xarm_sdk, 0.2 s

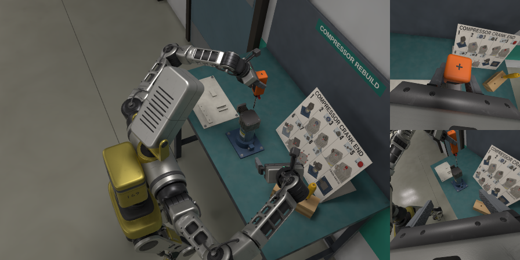R 394 -228 1253, 28 76 -59, 94 -34 0, 110. L 571 152 1186, 70 -12 -70, -16 -99 0, 42. Base. Camera -154 -715 2343, 26 52 -81, 91 -41 3
right.set_servo_cartesian([394.0, -228.5, 1252.6, 179.8, -54.0, 70.0])
right.set_gripper_position(850)
left.set_servo_cartesian([570.9, 152.3, 1186.2, -179.9, -45.5, -9.6])
left.set_gripper_position(323)
base.move(0.0, 0.0, 0.0)

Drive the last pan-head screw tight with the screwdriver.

right.set_servo_cartesian([393.5, -228.3, 1252.5, 179.8, -54.0, 70.1])
left.set_servo_cartesian([570.1, 151.7, 1186.8, -179.8, -45.7, -9.5])
left.set_gripper_position(246)
